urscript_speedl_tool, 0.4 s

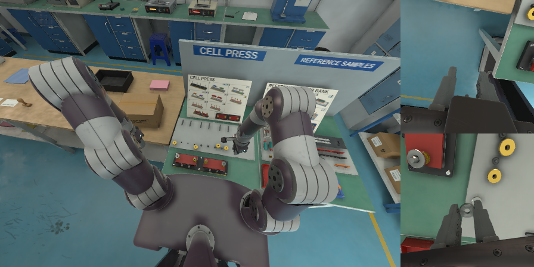R 207 714 324, 2 100 1, -18 -1 98, 23. L -330 647 330, 0 100 0, 98 0 -19, 35. Base. Camera 1639, 0 85 53, 100 0 0

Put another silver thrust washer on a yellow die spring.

speedl(in_tool([0.257, -0.029, -0.026, 0.00, 0.00, 0.00]), a=5) # right
rq_move(203) # right
speedl(in_tool([0.001, -0.001, 0.001, 0.00, 0.00, 0.00]), a=5) # left
rq_move(161) # left
set_base([0.000, 0.000, 0.000])
